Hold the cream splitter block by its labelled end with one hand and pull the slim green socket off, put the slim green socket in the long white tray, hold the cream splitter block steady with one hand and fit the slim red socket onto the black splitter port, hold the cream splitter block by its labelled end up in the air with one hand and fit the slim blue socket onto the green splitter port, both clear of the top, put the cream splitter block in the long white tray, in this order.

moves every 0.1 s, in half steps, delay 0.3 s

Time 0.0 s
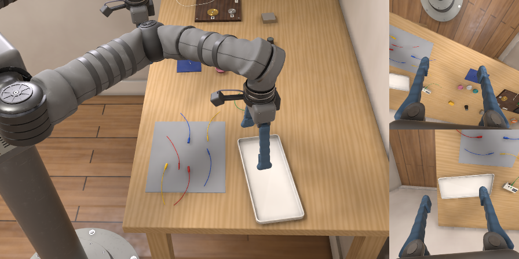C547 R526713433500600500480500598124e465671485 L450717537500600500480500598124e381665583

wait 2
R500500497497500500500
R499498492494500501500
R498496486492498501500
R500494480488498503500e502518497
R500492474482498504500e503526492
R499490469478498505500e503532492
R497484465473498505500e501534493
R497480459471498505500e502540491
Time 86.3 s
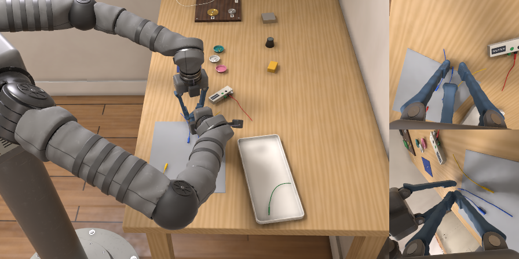C547 R486759504477557579516582445000e479692378 L485765512499600503596500528022e409683540

hold
hold
hold
hold
hold
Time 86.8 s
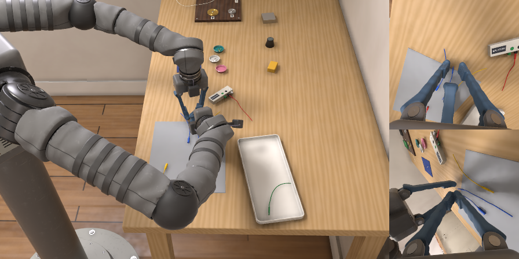C547 R486759504477557579516582445000e479692378 L484765512499600503596500528022e409683540

hold
hold
hold
hold
hold
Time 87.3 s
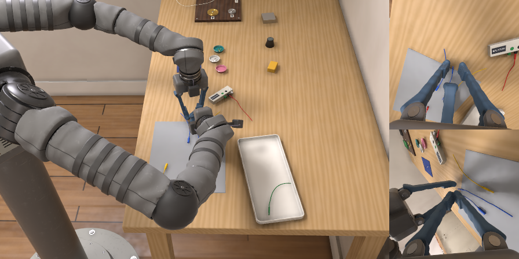C547 R486759504477557579516582445000e479692378 L484765512499600503596500528022e409683540

hold
hold
hold
hold
R499512504500496500500 L500500500498494499491
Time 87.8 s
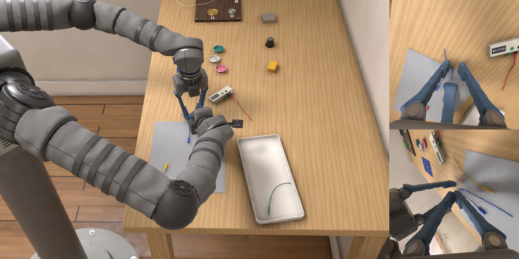C547 R486759504477557579516582445000e479692378 L484765512499600503596500528022e409683540

R498522509500492500500 L498502499498490499500
R496534512500486500500 L497504498496486499500
R496536512500484500500 L497506498496486499500
R498536506 L498510499496488499500
R498530503 L498514499
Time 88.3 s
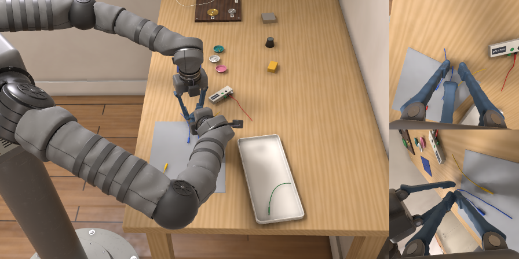C547 R486760504475557578517582445000e479693379 L484765512499600503595500530022e409683541

R500524500 L498514499
R500516500 L500510500
R500516500 L502506501
L502504501
hold
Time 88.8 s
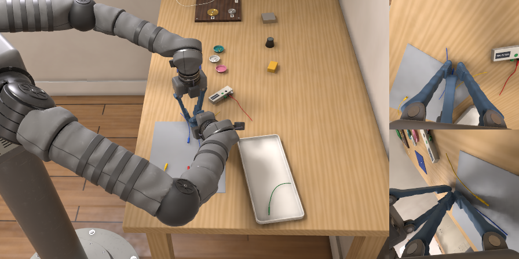C547 R486766506470557576521582447000e479697383 L484767511500600500593500537013e408685542

hold
hold
hold
hold
hold
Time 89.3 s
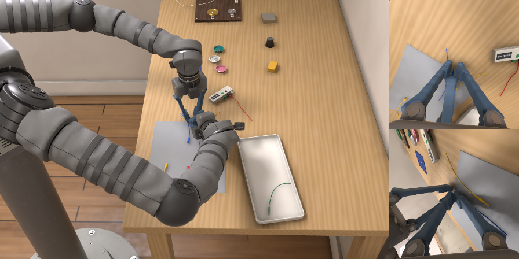C547 R486766506470557576521582447000e479698383 L484768512500600500593500537013e408686542

L502502501
L500506503500502500487
hold
hold
hold
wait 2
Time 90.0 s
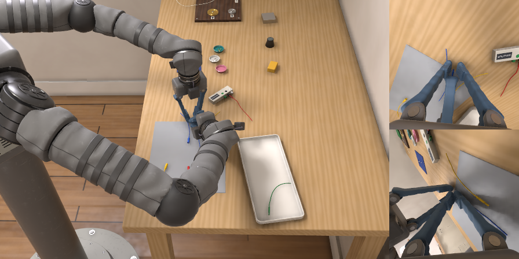C547 R486766506470557576521582447000e479698383 L484768512500600500593500536013e408686542

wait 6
R501508498
R502498494 L502500501
R506478482 L502488501
R511456470500500500520 L502470501
R516436457 L498444499
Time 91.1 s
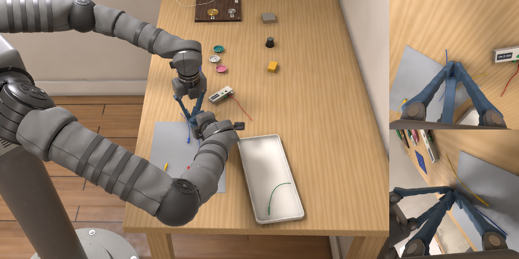C547 R486766506470557576521582447000e479698383 L484769512500600500593500536001e408686542

R517432452500498500500 L497426500498506499500
R509434459502494501500 L493424502491520498500
R495438473500490503500 L488430506484538495500
R481442495503484502500 L483444509476558489500e466490575
R469444511503480502500 L479452511470572484500e454504584
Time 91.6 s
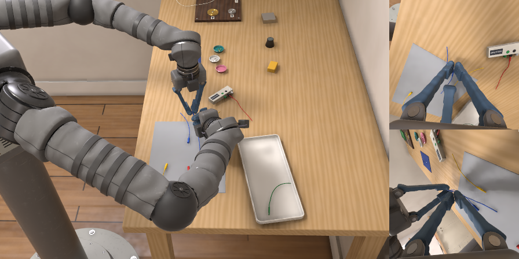C547 R488756498470557576521582447008e479691377 L484759512501600500594499534001e408681544

R460446519505478504500 L476458511469582478500
R457446522505478504500 L473460512467584474500
R457448522505478504500 L473460512469584468500
R459448523505478504500 L473462512470582464500
R457450525505478504500 L476462511473580461500
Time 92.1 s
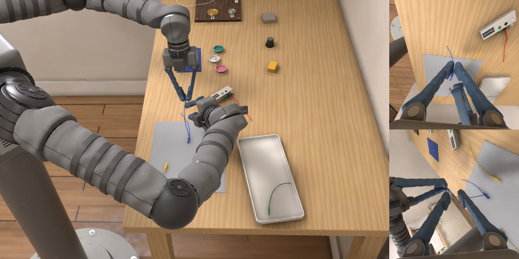C547 R483744498460555573526584452020e479687375 L480747514506598480599491488001e401678560

R457454525506480505500 L476462511475574457500
R461466527505484504500 L480470510480560464500
R463482527503488502500 L485478509485544473500
R471496523502492501500 L492488504492526484500
R481504518502496501500
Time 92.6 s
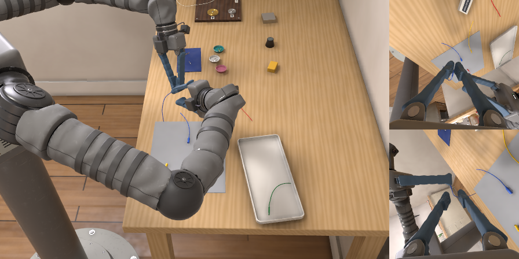C547 R474733503447551568531586459020e482687380 L474739516513588455570459441001e388682574

R491504511
hold
hold
hold
hold
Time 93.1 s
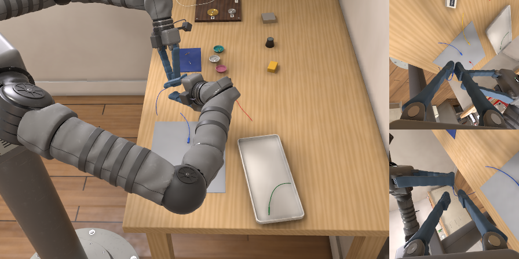C547 R469732507444550566532587462020e483689385 L472737517514585449555450433001e384684578

hold
L500498500
hold
hold
hold
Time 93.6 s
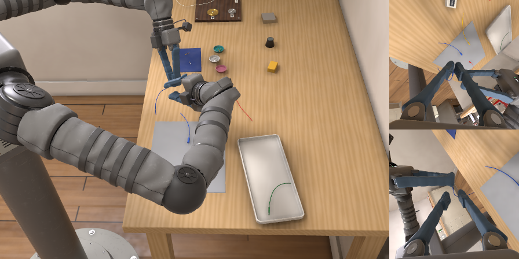C547 R469732507444550566532587462020e483689385 L473737517514585449556450433001e384684578

hold
R495504506
R490510513501500498500
R483514522e504506514
R480516525e505506517
R481514524
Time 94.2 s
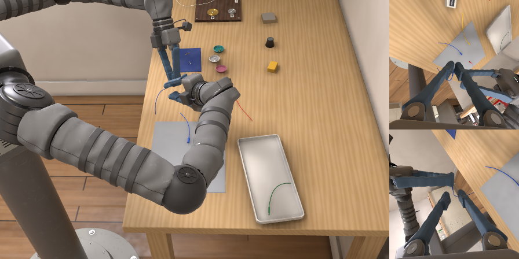C547 R469732508444550566532587462020e483689385 L473737517514585449556450433001e384683578

R485514519
R490510513
R491508508
hold
R498502503
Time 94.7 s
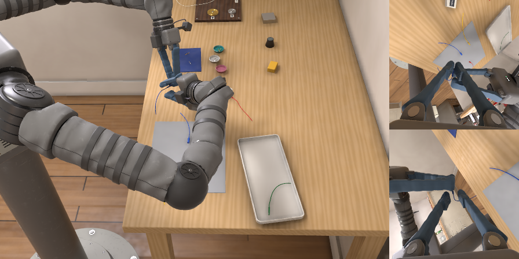C547 R465735512444550566532587462020e484691388 L473737517514585449556450433001e384683578

hold
hold
hold
hold
R502498501500500500480
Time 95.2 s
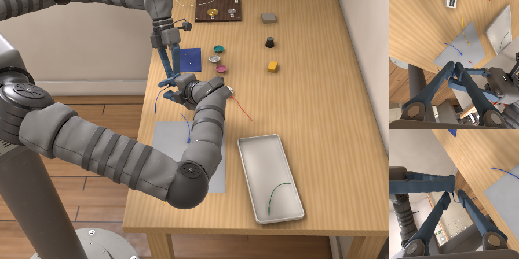C547 R464736514444550566532587462020e484691389 L473737517514585449556450433001e384683578

hold
hold
hold
hold
hold
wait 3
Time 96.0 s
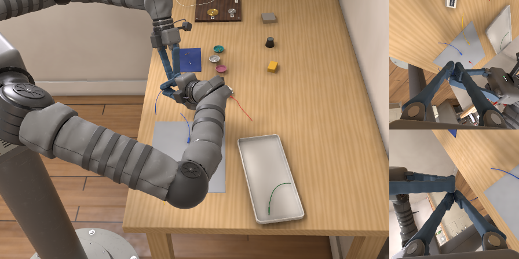C547 R465736514444550566532587462002e484691389 L473737517514585449556450433001e384683578

hold
hold
L500500497500500500510
hold
hold
L500500500
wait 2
L502500501
L506500505
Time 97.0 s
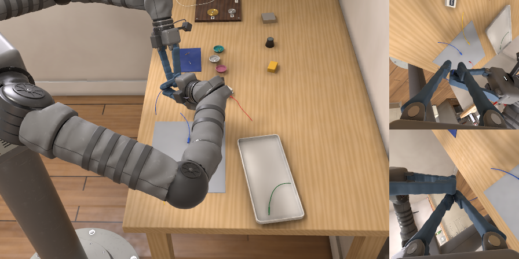C547 R465736514444550566532587462002e484691389 L472737517514585449556450433016e384683578

R501498498501498498500 L513500510
R508492493505496494500 L525502520503498500500
R520482485514492486500 L539508528511498499540
R543462468529482467500 L554516532528494497540
R564442451541472448500 L564524532545492495540
R582424438550462433500 L571530533557488492540
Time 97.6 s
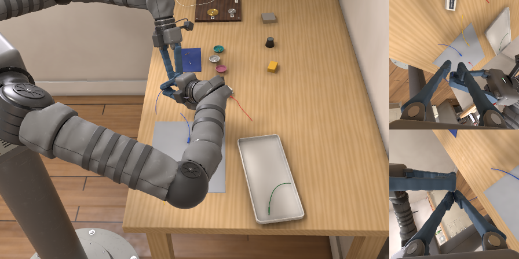C547 R465736513444550566534587463002e484691389 L474737518514585449556450433016e385683577

R585420434555458424500 L575532534563488491540
R575430444557456421500 L580534535566486491536
R555448459557454418500 L575534534566486491500
R533472478556454416500 L568542530560488491500
R516488490554454415500 L556550526549490493500
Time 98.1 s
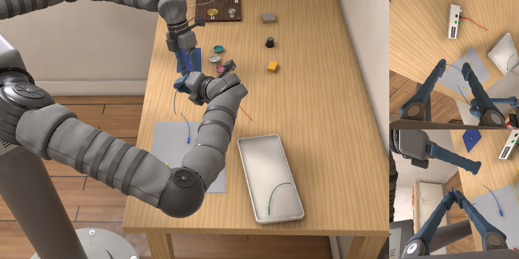C547 R478723503449550570569573498002e482685380 L488742526519595477559470425055e396675567

R505498497552456414500 L538560517534494496500
R503498500551456413500 L519558508518496496500
R500500503548456410500 L508544503
R500500503546456409500e491492483 L500526503504500498500
R502500501545456411500 L502510501
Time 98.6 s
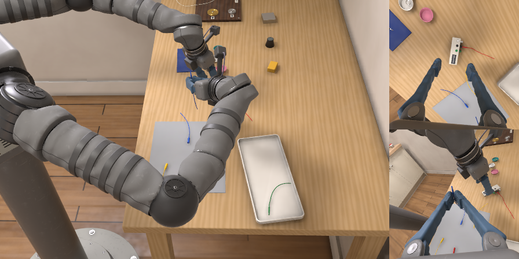C547 R486717498456550575589511545002e479683373 L501752532524596517564498423065e408673547

R503500500543456409500
R502500501541458413500
R502500501536462419500
R500500500527470437500
R500500500516480457500
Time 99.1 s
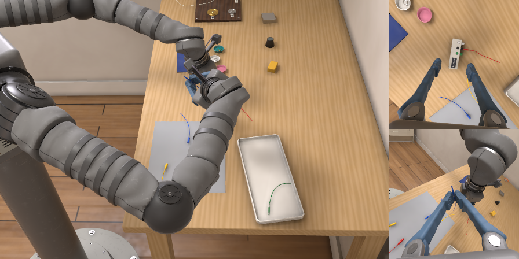C547 R486717498464550579559447561002e477682369 L502757532525595521564500423065e409677544

R500500500509490476500
hold
hold
hold
hold
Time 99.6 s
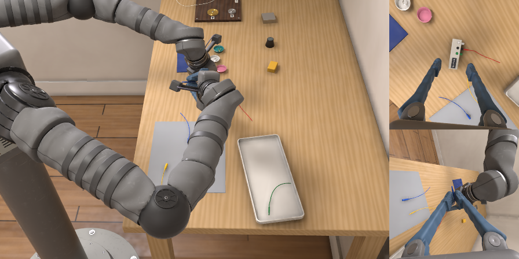C547 R486717498470549582508416554002e475682367 L502758532525595521564500423065e409677544

L500510500
L498520499500498500479
L498530499
L498536499
L500534500
L500530500
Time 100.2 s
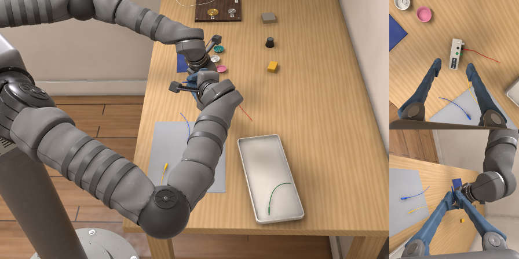C547 R486717498470549582507416553002e475681367 L502759532525595521564500423065e409677544

L500522500
L499516502
hold
L500504500
hold
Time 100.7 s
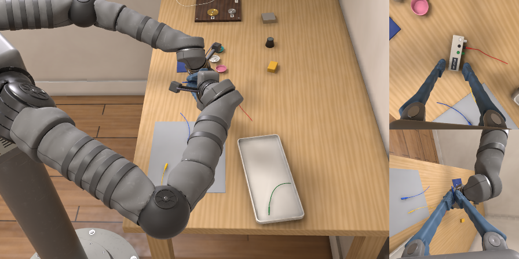C547 R486717498470549582507416553002e475681367 L502766532525595521565500424044e409682542

L500500500500500500460
L501500498500500500460
L500500500500500500460
hold
L500500500500500500473
hold
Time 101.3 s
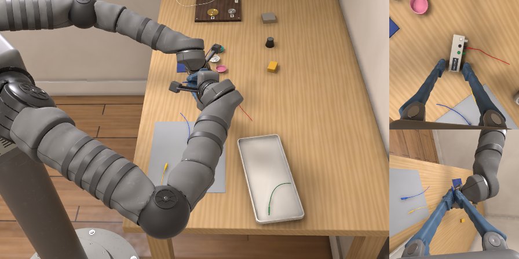C547 R486717498470549582507416553002e475681367 L502767532525595521565500424044e409682541

hold
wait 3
R499500502501498498500 L497488498
R498502506 L492470497
R494504511501496496500 L485440496
R493506515502496494500 L478418495496498499500
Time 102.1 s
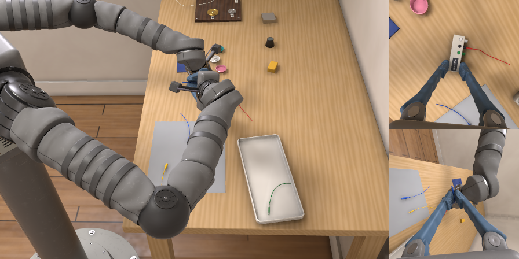C547 R486717498470549582507416553002e475681367 L502767532525595521565500424026e409682541

R491508518502496494500 L467410490485492496500
R490508520503496492500 L460414486474482495500e463462583
R490508520503496492500 L451428482455472493500
R490508523502496491500 L446440478442462493500
R490508523502496491500 L442450477434456494500
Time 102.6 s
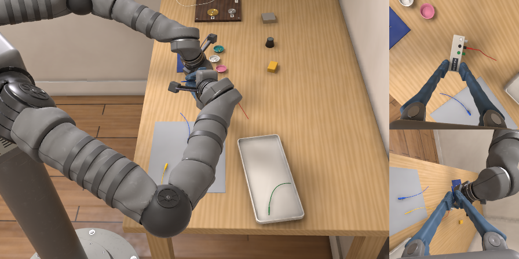C547 R485717500469549582504415552002e476683369 L499756531526594521565499424026e407674550

R490510523502496491500 L441452474428454497500
R490508520503496492500 L441452474428456502500
R490508520502496494500 L440452476427456506500
R491508521502496494500 L440452476425458512500
R491508521503496492500 L440452476424460516500
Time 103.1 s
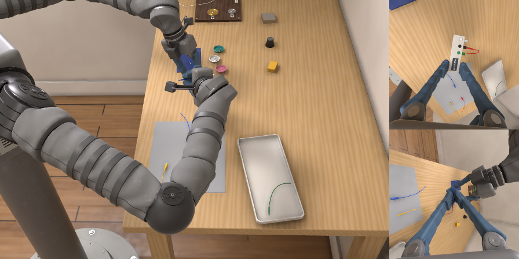C547 R483719505470549582496414551002e477686372 L487741526530595489582468452026e393676571

R491510521503496492500 L440452476424462522500
R490510520503496492500 L439452477426464526500
R490510520503494492500 L439450477427468529500
R488508521502494491500 L439450477427472531500
R490512525 L446456478434478532500
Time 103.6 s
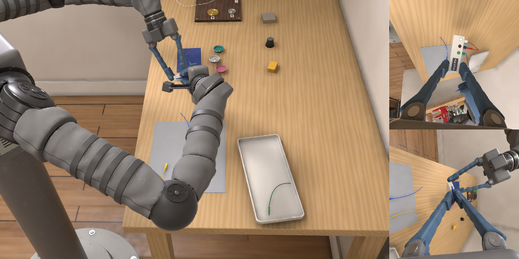C547 R481721510470549582490413549002e479689375 L474730520533581451593462500026e376690583

R488514529501498496500 L455464483445484528500
R486520537502498497500 L471476488464490520500
R486522540 L484486495479496511500
R487522536 L494494498
R492516527
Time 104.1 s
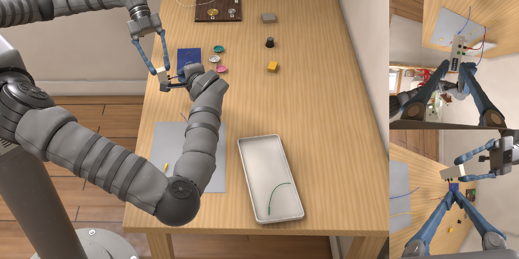C547 R479724515470549581484413547002e480691380 L462720516531555423594492532026e363704585

R494508513
R498504506
hold
hold
hold
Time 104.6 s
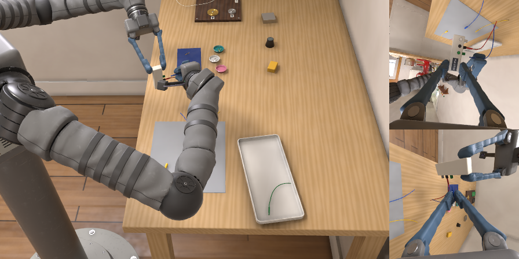C547 R476727521469549582483413546002e481696386 L460719515530549418594500534026e361706584

hold
R495502503
R489504507
R484506508
R481506505
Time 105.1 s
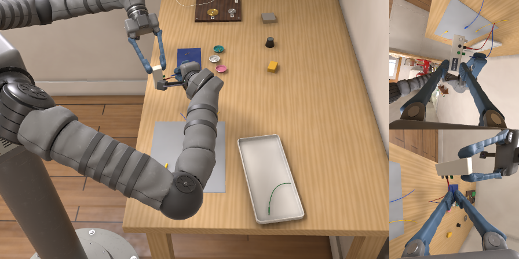C547 R476728521470549582483413546002e481696386 L460719515530549418594500534026e361706584

R483504502
R488502499
hold
hold
hold
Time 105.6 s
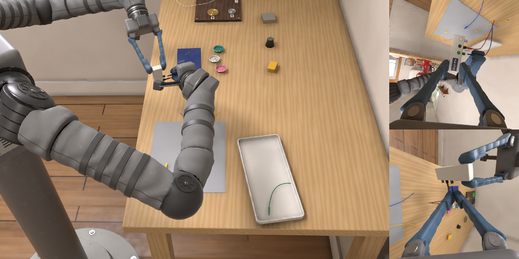C547 R473729523470549582483413546002e481696386 L460719515530549418594500534026e361706584

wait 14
R500502500
hold
hold
hold
hold
hold
hold
hold
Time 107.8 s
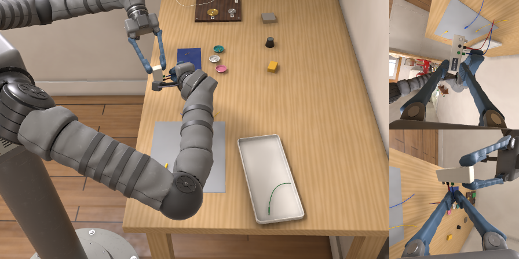C547 R472729522470549582483413546002e481696386 L460719515530549418594500534026e361706584

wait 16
R500498503
R500496503
R500496503
hold
R500498500
hold
hold
hold
R498500499
R496500499
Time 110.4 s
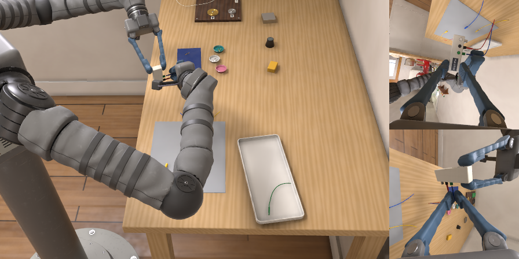C547 R472728523470549582483413546002e481696386 L460719515530549418594500534026e361706584

R494500498
R492500497
R492500497
R492500497
L500500500
R494500498
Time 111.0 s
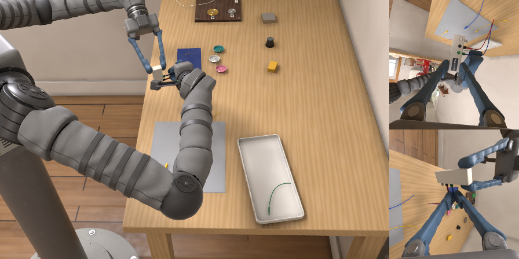C547 R471728522470549582483413546002e481696386 L460719515530549418594500534026e361706584

R496500499
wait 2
R494500498
R490500497
R484500495e501490496
R482500494
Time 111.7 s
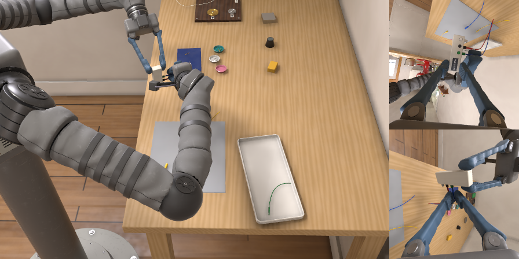C547 R471728522470549582483413546002e481696385 L460719515529549418594500534026e361706584

R479500494
R479500494
hold
R485500496499498502500
hold
